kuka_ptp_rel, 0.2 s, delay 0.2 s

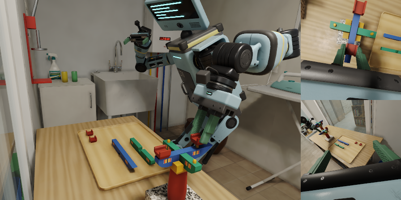R joints 92 35 -26 134 -101 73 24, 421 -56 1193, 41 85 -33, 90 -44 -4, 110. L joints 86 115 -69 88 -74 61 -7, 310 748 965, 35 12 -93, 33 -94 0, 27. Torso joints 392. Base. Camera 507 1177 1179, -15 -95 -27, -99 15 4

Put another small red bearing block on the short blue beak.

R: PTP_REL {A1 0.00, A2 -0.02, A3 -0.03, A4 -0.05, A5 -0.02, A6 0.00, A7 -0.03}
L: PTP_REL {A1 -0.11, A2 -0.17, A3 -0.62, A4 0.01, A5 0.01, A6 -0.73, A7 -0.02}
L: GRIP(0.0)
